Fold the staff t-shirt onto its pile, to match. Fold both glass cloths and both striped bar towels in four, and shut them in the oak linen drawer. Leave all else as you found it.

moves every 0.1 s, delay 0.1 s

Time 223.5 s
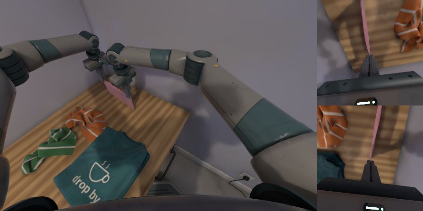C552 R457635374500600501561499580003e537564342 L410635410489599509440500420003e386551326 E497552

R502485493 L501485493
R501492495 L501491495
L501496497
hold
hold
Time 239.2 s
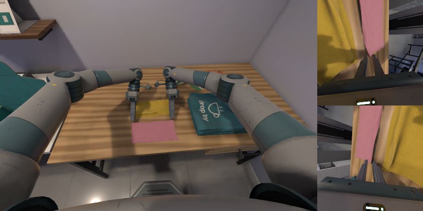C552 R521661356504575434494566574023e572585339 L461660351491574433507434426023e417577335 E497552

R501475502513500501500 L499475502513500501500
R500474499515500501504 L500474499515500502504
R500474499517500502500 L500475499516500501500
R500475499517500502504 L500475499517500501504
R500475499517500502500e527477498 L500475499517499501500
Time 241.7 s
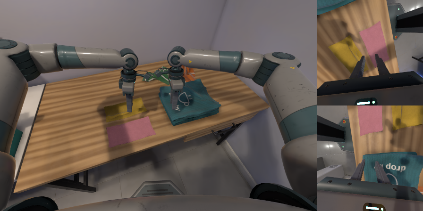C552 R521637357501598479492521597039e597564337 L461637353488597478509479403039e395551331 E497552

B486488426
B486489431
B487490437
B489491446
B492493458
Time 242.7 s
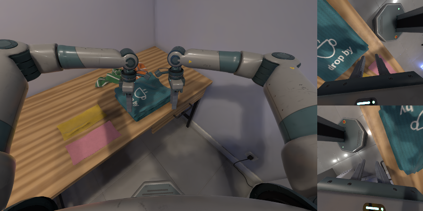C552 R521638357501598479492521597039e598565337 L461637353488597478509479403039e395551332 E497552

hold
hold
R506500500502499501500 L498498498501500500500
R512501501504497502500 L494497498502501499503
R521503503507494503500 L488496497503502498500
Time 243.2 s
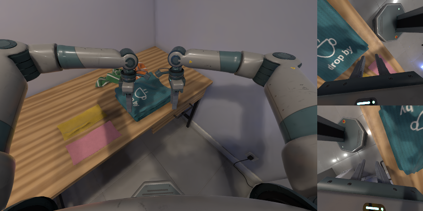C552 R522638358501598481490519598039e600564336 L460637353488597479508480402042e394551331 E497552

R528505504510492504497 L484494496504502497500
R534508507512491505500 L480493495505502497500
R535511508513490506500 L478493495506503497500
R534515510514489506500 L476493494506503497500
R531517510514489506497 L475494493505503497503
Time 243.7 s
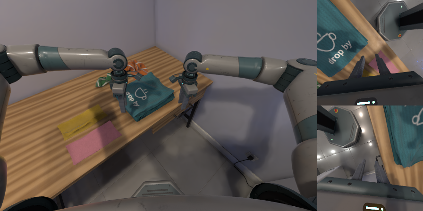C552 R536642361494600499476500597036e617566327 L452634352492599487503487401042e382549325 E497552

R528520511514489506500 L474495493505503496500
R526521511514489506500 L473496492505503496500
R524523512514489506500 L472496492506503497500e469497475
R521524512514489506497 L472496491506503497500e469497473
R519525512514490506500 L471497491505504497500e470498472
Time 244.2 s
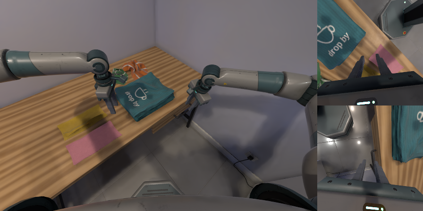C552 R548652367484597518461477589030e632572314 L440633349497600496498496400045e367548314 E497552

R517526511513490505500 L471498491504504497500
R514528512511491504500 L470498492503504498500
R511533514509492503500 L469499490502504499500
R507537516508493502500 L468500490500504500500
R504540518508493502500e494519499 L467500489500504500500
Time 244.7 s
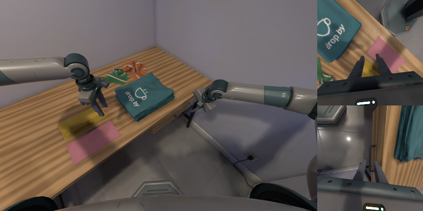C552 R554666373475592530451461578030e637579306 L426632345500600500492500400045e355549301 E497552

R501541518507493502500e490521502 L468499489500503500500
R499540518507494502500e488520504 L470499489500503500500
R498533514506495501500 L476499491500503501500
R498524510 L483499493
R499513505502498500500 L491499495
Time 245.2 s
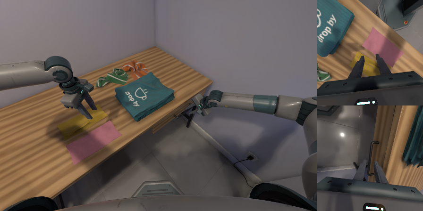C552 R554683380471588536445453569030e633586307 L414632342500600500487500401045e348549291 E497552

L496499497
R500500500501500500500
hold
hold
hold
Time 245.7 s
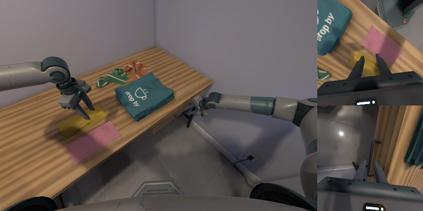C552 R554684381470588537445453569030e633587307 L413632341499600500487500401045e347549290 E497552

R499501500
R498504501
R496509503
R495512504
R494515505
R494516506
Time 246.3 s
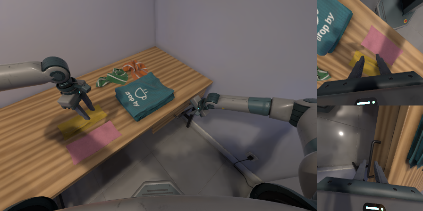C552 R552688382470588537445453569030e630590309 L413632341499600500487500401045e347549290 E497552

R494516506
R494515506
R495512504
R497508503
hold
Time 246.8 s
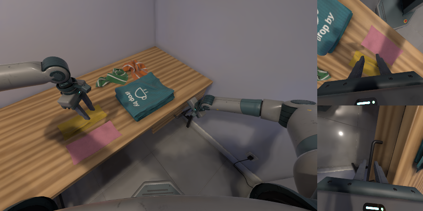C552 R550695385470588537445453569030e625594311 L413632341499600500487500401045e347549290 E497552

hold
hold
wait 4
R501499500
hold
hold
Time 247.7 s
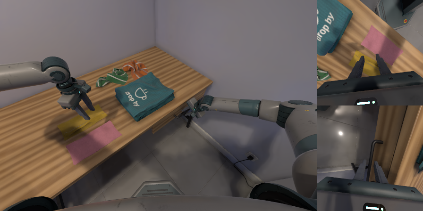C552 R550695386470588537445453569030e625594311 L413632341499600500487500401045e347549290 E497552

R500499499
hold
R500499499500500500470
hold
hold
hold
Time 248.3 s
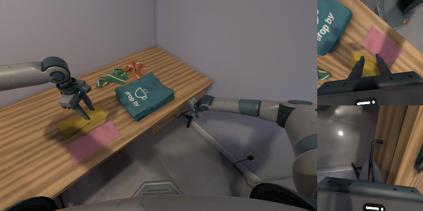C552 R550695386470588537444453568012e625594311 L413632341499600500487500401045e347549290 E497552

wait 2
R503499496
R506499492
R511499485
R517499478
R521499473
R523499471
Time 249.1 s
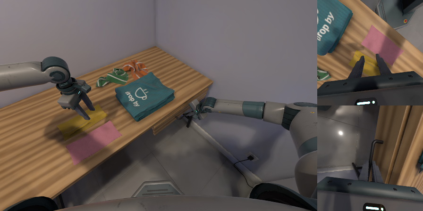C552 R554695380470588537444452568012e630593306 L413632341499600500487500401045e347549289 E497552

R523499470
R523499471
R523499471
R523500470
R524500470
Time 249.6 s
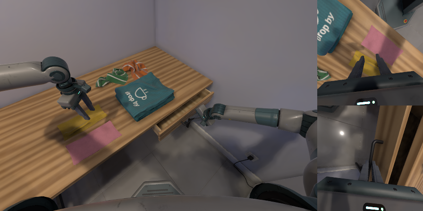C552 R563695369470588538445452568012e639592296 L413632341499600500487500401045e347549289 E497552

R524500470e518490481
R524500470e517489482
R524500470
R524500470
R524500470
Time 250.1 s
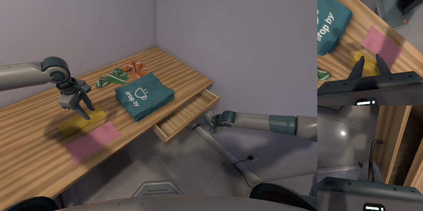C552 R572695358470588538445452568012e647588287 L413632341499600500487500401045e347549290 E497552

R524500470
R524500470
R523500471
R521500473
R517500478
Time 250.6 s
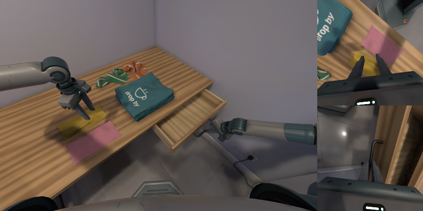C552 R581695347470588538445452568012e653584277 L413632341499600500487500401045e347549290 E497552

R513500483
hold
R505500492
hold
hold
hold
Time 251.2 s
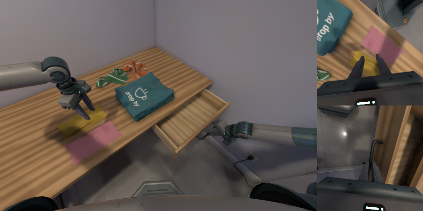C552 R583695344470588538445452568012e654583275 L413633341499600500487500401045e347549290 E497552

R504501494
R505501492
R508501489
R511501486
R513501483
R514501482
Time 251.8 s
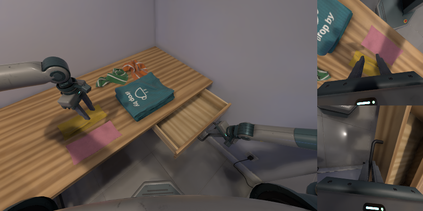C552 R585695341470588538445452568012e656582272 L413633341499600500487500401045e347549290 E497552

R514501481
R514501481
R513501482
R513501483
R511501486
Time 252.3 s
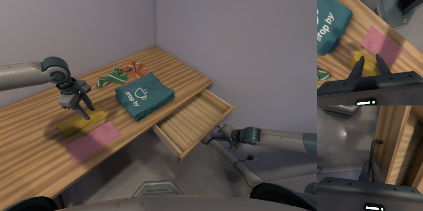C552 R590695335470588538445452568012e658579267 L413632341499600500487500401045e347549290 E497552

R508501489
R506501492
hold
hold
R503501495
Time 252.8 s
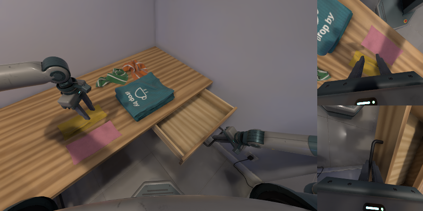C552 R592695333470588538445452568012e659578266 L413632341499600500487500401045e347549290 E497552

hold
R503501495
R504501494
R505501492
R508501489
R510501487
R511501485
R512501484
